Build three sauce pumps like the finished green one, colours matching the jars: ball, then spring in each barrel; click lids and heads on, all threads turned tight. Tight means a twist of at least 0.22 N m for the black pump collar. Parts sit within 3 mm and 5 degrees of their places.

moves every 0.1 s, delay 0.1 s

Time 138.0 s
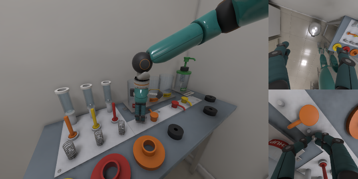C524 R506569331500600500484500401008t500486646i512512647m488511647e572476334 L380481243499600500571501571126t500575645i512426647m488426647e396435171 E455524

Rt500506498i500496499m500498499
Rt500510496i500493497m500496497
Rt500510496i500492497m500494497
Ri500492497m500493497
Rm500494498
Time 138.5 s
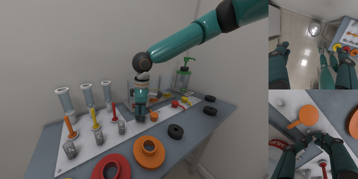C524 R506569330500600500484500401005t500488645i512512646m488509646e572476334 L380481243499600500571501571126t500575645i512426647m488426647e396435171 E455524

hold
Ri500492497
hold
R501500500t500508497i500493498m500496499
R501495500t500506497i500494498m500497499
R499490500t500505498i500495498
R495484499i500495498m500498499e498489501
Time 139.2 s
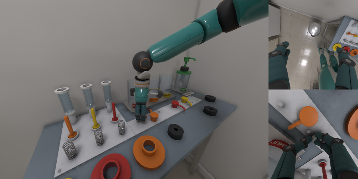C524 R507568330501600500484500401005t500488645i512512647m488509646e573475334 L380481243499600500571501571126t500575645i512426647m488426647e396435171 E455524

R491480498500501500500t500504498
R483472496500502500500t500504499i500496499
R475465495500503500500m500498500
R468462495500503500500t500504499m500499500
R464463496499503500500i500495498
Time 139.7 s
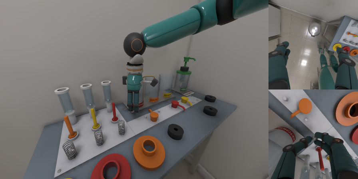C524 R498553328500600500481500402006t500488645i512512647m488510646e569470335 L380481243499600500571501571126t500575645i512426647m488426647e396435171 E455524

R461467497499503500500
R457469498500503500500
R456471498500503500500i500496498
R455472498500503500500
R454475498500503500500e458492496
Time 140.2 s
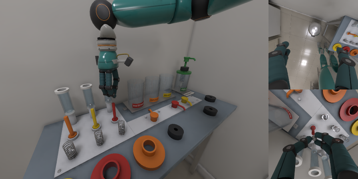C524 R476536327500600499476499403006t500488645i512512647m488510646e551467337 L380481243499600500571501571126t500575645i512426647m488426647e396435171 E455524

R453476498501502501500e456491493
R452478498501502501500e455493490
R451480499500503500500e454495487
R451484498500503500500e452496483
R452490498500503501500t500503499
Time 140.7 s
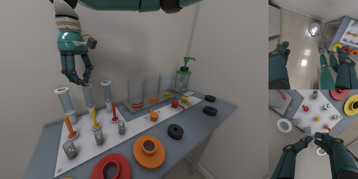C524 R450524326500600499471499404006t500488645i512512646m488510646e527463332 L380481243499600500571501571126t500575645i512426647m488426647e395435171 E455524

R458499498501503501500
R469509499i500496499
R482512500
R492510500500501501500
R498508500
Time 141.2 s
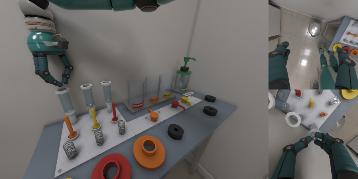C524 R433525325500600500468500405006t500488646i512512647m488510646e509465323 L380481243499600500571501571126t500575645i512426647m488426647e396435171 E455524

R500506500
R500505500
hold
hold
hold
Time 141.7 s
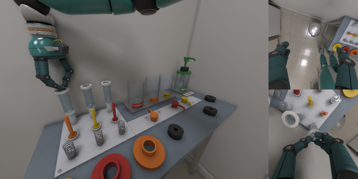C524 R433528325499600500467500406006t500488646i512512647m488510646e508467323 L380481243499600500571501571126t500575645i512426647m488426647e396435171 E455524

R500501500
R500502499t500503499i500497499
Rt500501500i500499500m500499500
Rt500499500i500501500m500501500
Rt500498500i500502500m500502500
Rt500497500i500503500m500504500
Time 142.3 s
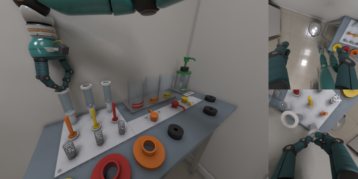C524 R433529324499600500467500406008t500487646i512513647m488510646e508467323 L380481243499600500571501571126t500575645i512426647m488426647e396435171 E455524

Rt500496500i500504500m500505500
Rt500493500i500506500m500509500
Rm500507500
hold
hold
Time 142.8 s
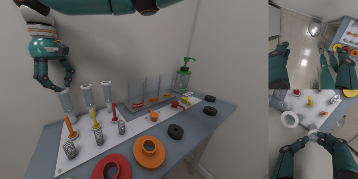C524 R433528324499600500467500405023t500479646i512519647m488519646e508467323 L380481243499600500571501571126t500575645i512426647m488426647e396435171 E455524

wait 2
R500499500
R500494500
R501490498
R505490491
R510494483t500497500i500504500m500504500
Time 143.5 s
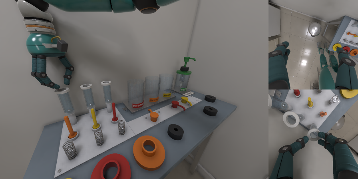C524 R433526324499600500467500405024t500479646i512520647m488520646e508466323 L380481243499600500571501571126t500575645i512426647m488426647e396435171 E455524

R517503473t500496500e513497508
R523513463500500499500e515501509
R526520459m500502500e514506508
R525524459e511511507
R523528460e507513504
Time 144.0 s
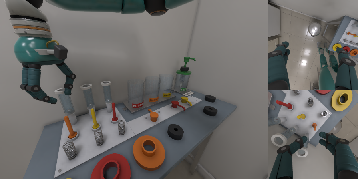C524 R444531307500600501467500405032t500475646i512524647m488524647e515466327 L380481243499600500571501571126t500575645i512426647m488426647e396435171 E455524

R521533464
R515533473
R509531482
R505524490
R502516496
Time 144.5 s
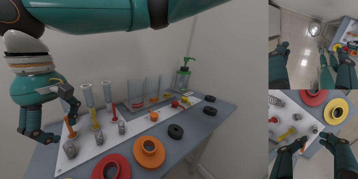C524 R452547292500600500467500406032t500475646i512524647m488525647e517475328 L380481243499600500571501571126t500575645i512426647m488426647e396435171 E455524

R500510500
R500506500
R500504500
hold
R500501500
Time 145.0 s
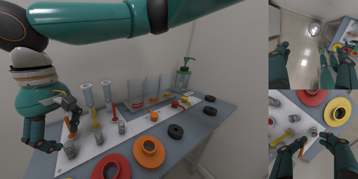C524 R453552291500600500467500406032t500475646i512524647m488525647e517478327 L380481243499600500571501571126t500575645i512426647m488426647e396435171 E455524

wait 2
R500505500t500502500i500498500m500498500
R501510500
R501514499
R501515499
R500514500
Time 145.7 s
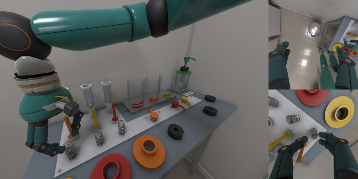C524 R453555291500600500467500405029t500476646i512522647m488523647e517480327 L380481243499600500571501571126t500575645i512426647m488426647e396435171 E455524

R500511501
R500505500
hold
hold
Rt500505500i500495500m500496500
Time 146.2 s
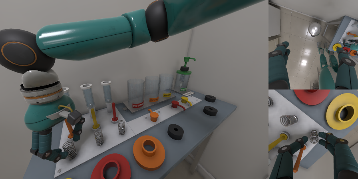C524 R453560291500600500467500405029t500477646i512522647m488523647e516483326 L380481243499600500571501571126t500575645i512426647m488426647e396435171 E455524

Rt500506500i500494500m500495500
Rt500506500i500494500m500495500
Rt500506500i500494500m500495500
Rt500501499i500499499m500495500
Rt500503499i500497499m500499500
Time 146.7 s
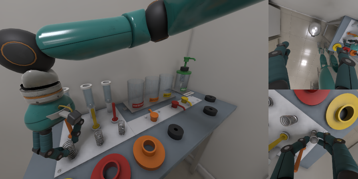C524 R453560291500600500467500405018t500482646i512517648m488518647e516483326 L380481243499600500571501571126t500575645i512426647m488426647e396435171 E455524

Rt500508497i500494498m500497498
Rt500512495i500491497m500494497
Rt500509497i500493498m500495498
hold
Ri500492497m500494498
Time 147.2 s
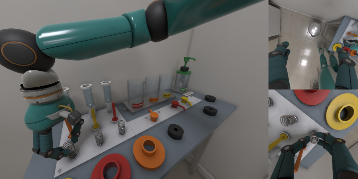C524 R453560291500600500467500405016t500484645i512517647m488517646e516483326 L380481243499600500571501571126t500575645i512426647m488426647e396435171 E455524

hold
hold
R500493500
R500486501500501500500
R499481503500504500500
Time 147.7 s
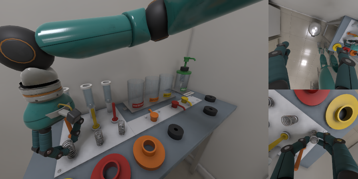C524 R453558291500600500467500406016t500483646i512516647m488517646e517482326 L380481243499600500571501571126t500575645i512426647m488426647e396435171 E455524

R498479505500509500500e501485502
R496469509500518500500
R493458515500525500500t500509496
R490454520500530500500
R486452525500533500500
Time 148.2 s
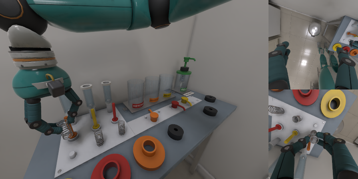C524 R451541296500600500441500419016t500484645i512516647m488517646e518474328 L380481243499600500571501571126t500575645i512426647m488426647e396435171 E455524

R482455530500534499500t500509497i500492497m500493498
R479459533500533499500
R477463535500533500500
R476467536501532500500e485481491
R478476533501528500500e483485489
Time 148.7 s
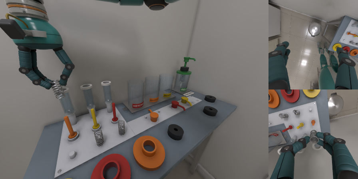C524 R440519313500600499405500470016t500483646i512516647m488516646e515463326 L380481243499600500571501571126t500575645i512426647m488426647e396435171 E455524

R481486527501521500500t500510496i500491497
R488497519501514500500t500511496
R495507509500507500500m500493498
R498509503
R499507501501501501500
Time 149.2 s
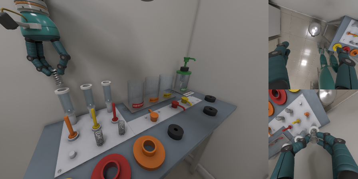C524 R433516323501600499400501498015t500484645i512516647m488517646e508460322 L380481243499600500571501571126t500575645i512426647m488426647e396435171 E455524

R500505500
R501503500
hold
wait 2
R500501500
R500503500
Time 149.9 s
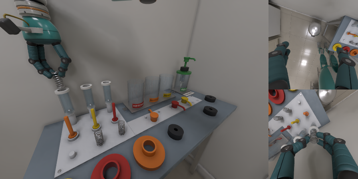C524 R433517324500600500400500499015t500484645i512516647m488517646e508461322 L380481243499600500571501571126t500575645i512426647m488426647e396435171 E455524

R500505500
R500506500
R500506500
R500506500
R500506500
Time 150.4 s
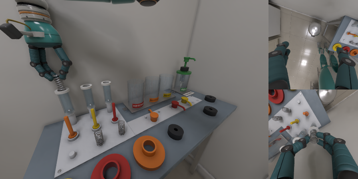C524 R433520324500600500400500499015t500484645i512516647m488517646e508463322 L380481243499600500571501571126t500575645i512426647m488426647e396435171 E455524

R500506499
R500506499
R500506500
R500506500
R500505500500500501500
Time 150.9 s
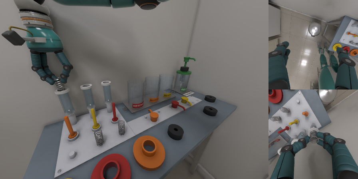C524 R433523323500600500400500499015t500484645i512516647m488517646e508464323 L380481243499600500571501571126t500575645i512426647m488426647e396435171 E455524

R500505500
R501505500
R500506500
R500506500
R500506500m500492497
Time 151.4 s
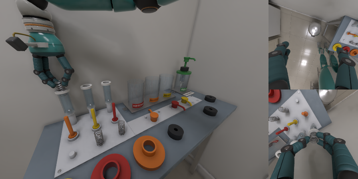C524 R433526323499600500400499499015t500484645i512516647m488517646e509466323 L380481243499600500571501571126t500575645i512426647m488426647e396435171 E455524

R501506500501500501500
R501505500t500508497i500494498m500494498
R500503500t500502499i500498499m500498499
Rt500499500i500501500m500501500
Rt500498500i500502500m500503500
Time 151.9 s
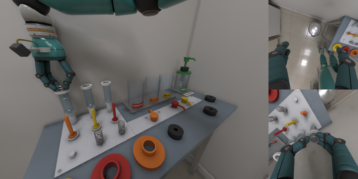C524 R434529323498600501400498499016t500483646i512517647m488517646e509467323 L380481243499600500571501571126t500575645i512426647m488426647e396435171 E455524

Rt500497500i500503500m500504500
Rt500495500i500504500m500505500
Rt500494500i500506500m500505500
Ri500504500m500503500
hold
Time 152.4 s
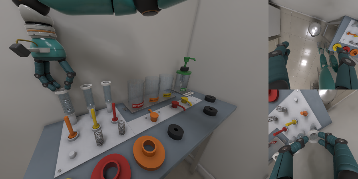C524 R433529323498600501400498499027t500477646i512521647m488522646e509467323 L380481243499600500571501571126t500575645i512426647m488426647e396435171 E455524

hold
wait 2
R500494500
R501488499500499500500
R505485497500494500500
R512488493500488499500t500499500i500501500m500501500e510490506
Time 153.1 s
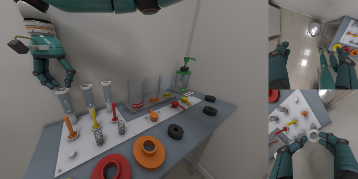C524 R434526323498600501400498498031t500475646i512524647m488524646e510466324 L380481243499600500571501571126t500575645i512426647m488426647e396435171 E455524

R523494486500481499500e520492511
R533500480500475500500e529497515
R540508476499470500500e533501516
R542515475499468499500
R541521475500467499500
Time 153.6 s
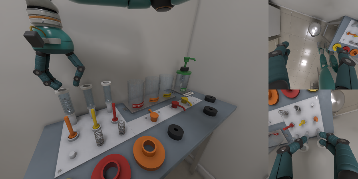C524 R447524315498600501408499461033t500474646i512524647m488524646e522464330 L380481243499600500571501571126t500575645i512426647m488426647e396435171 E455524

R538524477500467499500
R535532479499467498500
R529537482499468499500
R520537487500472499500
R512532492500478499500
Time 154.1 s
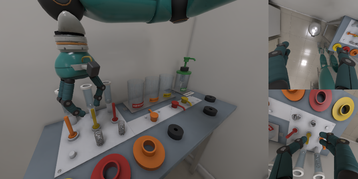C524 R467539303500600500447500415033t500474646i512524647m488525646e534470334 L380481243499600500571501571126t500575645i512426647m488426647e396435171 E455524

R506523496500486500500
R502514499500494500500
R501509500500498500500
R500506500e498500500
R500504500
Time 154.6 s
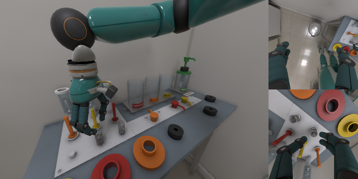C524 R470551301500600500468500405033t500474646i512524647m488525646e536476334 L380481243499600500571501571126t500575645i512426647m488426647e396435171 E455524

hold
hold
R500500500
hold
hold
R500505500t500503499i500498499m500499500
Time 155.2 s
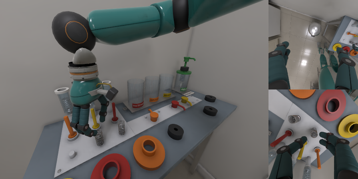C524 R470552301500600500468500405033t500474646i512524647m488525646e535476334 L380481243499600500571501571126t500575645i512426647m488426647e396435171 E455524

R500511500t500506498i500495498m500496499
R500515500499500500500t500502500i500498500m500499500
R500515500t500504499i500496499m500496499
R500514500t500498501i500501501m500500501
R500511500
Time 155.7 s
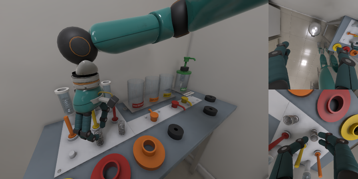C524 R470558301500600499468499405025t500479645i512521646m488522646e535479334 L380481243499600500571501571126t500575645i512426647m488426647e396435171 E455524

R500506500
hold
hold
Rt500505500i500495500m500494500
hold
Rt500505500i500495500m500494500
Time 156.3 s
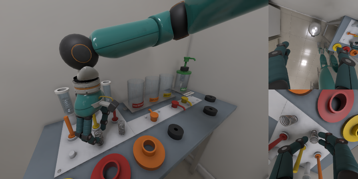C524 R470560301500600499468499405024t500479645i512520647m488520647e535481334 L380481243499600500571501571126t500575645i512426647m488426647e396435171 E455524

Rt500505500i500495500m500494500
Rt500501500i500495500m500494500
Rt500502499i500498499m500498499
Rt500506497i500496498m500496497
Rt500511496i500494498m500493497
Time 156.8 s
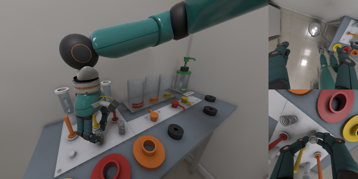C524 R470560301500600499468499405018t500481646i512516647m488515647e535481334 L380481243499600500571501571126t500575645i512426647m488426647e396435171 E455524

Rt500512496i500493497m500492497
hold
Ri500492497
Rm500491497
hold
R500496500
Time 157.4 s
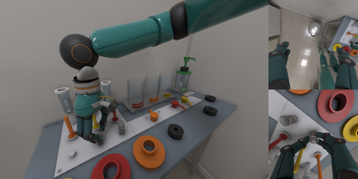C524 R470560301500600500468500405015t500483645i512516646m488515647e535481334 L380481243499600500571501571126t500575645i512426647m488426647e396435171 E455524

R500490500
R499485501
R498485502
R497480506
R495471510
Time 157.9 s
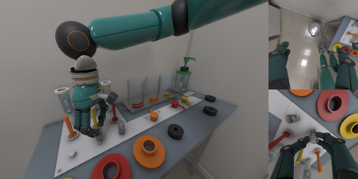C524 R470554302500600499468499405015t500483645i512516646m488515647e535478334 L380481243499600500571501571126t500575645i512426647m488426647e396435171 E455524

R492462514
R489457518
R487456522500501499500e498474499
R485457525
R483459528
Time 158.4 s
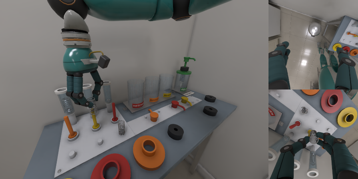C524 R464533311500600500467500406015t500483645i512516646m488515647e535468335 L380481243499600500571501571126t500575645i512426647m488426647e396435171 E455524

R481465531500500500500
R479468534
R479472535
R481480532
R485491525
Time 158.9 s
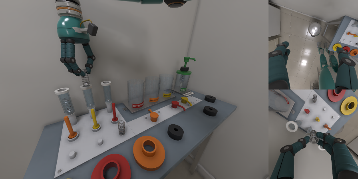C524 R454515328500600499467499406015t500483645i512516646m488515647e530460332 L380481243499600500571501571126t500575645i512426647m488426647e396435171 E455524

R490500517
R495506508
R499508502
R500507500
R500505500
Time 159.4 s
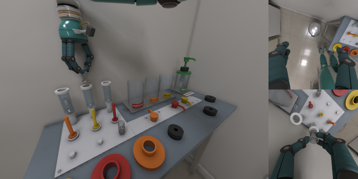C524 R450516334500600499467500406015t500483645i512516646m488515647e525461331 L380481243499600500571501571126t500575645i512426647m488426647e396435171 E455524

hold
R500501500
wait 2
R500501500
R500504499
R500506499
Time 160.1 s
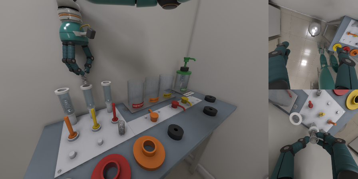C524 R450518334500600500467500406015t500483645i512516646m488515647e525461331 L380481243499600500571501571126t500575645i512426647m488426647e396435171 E455524

R500506499e500499501
R500505500
R500505500
R500505500
R500506500
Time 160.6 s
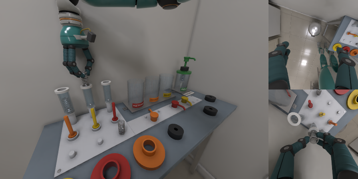C524 R450520334500600500467500406015t500483645i512516646m488515647e525461331 L380481243499600500571501571126t500575645i512426647m488426647e395435171 E455524

R500506500
R500506500
R500506500
R500506500
R500506500499500500500
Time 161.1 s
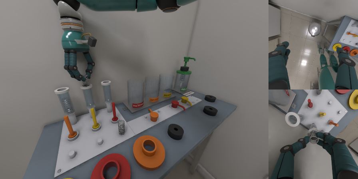C524 R450523334500600500467500406015t500483645i512516646m488515647e525463331 L380481243499600500571501571126t500575645i512426647m488426647e395435171 E455524

R500506500
R500505501
R500505501
R500506500
R500506500499500499500
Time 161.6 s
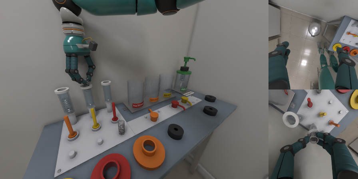C524 R450526334500600499467499406015t500483645i512516646m488515647e525465331 L380481243499600500571501571126t500575645i512426647m488426647e395435171 E455524

R500505500t500506498i500495499m500496499
Rt500501500i500499500m500499500
Rt500499500i500501500m500501500
Rt500497500i500503500m500502500
Rt500497500i500504500m500504500
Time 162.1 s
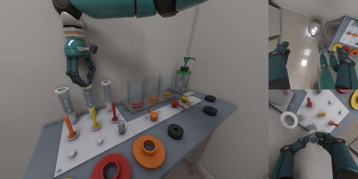C524 R450528334501600498467498406018t500482646i512517647m488516647e524466331 L380481243499600500571501571126t500575645i512426647m488426647e395435171 E455524

Rt500494500i500506500m500507500
hold
hold
hold
hold
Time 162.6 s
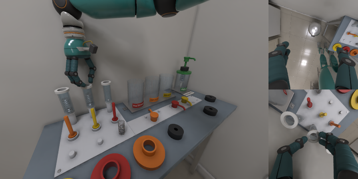C524 R450528334501600498467498406031t500475646i512523647m488523647e524466331 L380481243499600500571501571126t500575645i512426647m488426647e395435171 E455524

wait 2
R500494500
R501489500
R505487497
R511491492i500501500
R522497486501500501500
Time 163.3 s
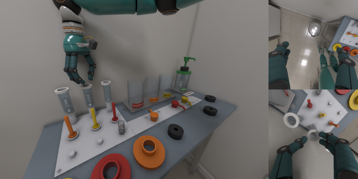C524 R451525334501600498467498406032t500475646i512524647m488524647e525464332 L380481243499600500571501571126t500575645i512426647m488426647e396435171 E455524

R533506480e533496509
R539513477
R541518476
R541523476500500500500
R539525477
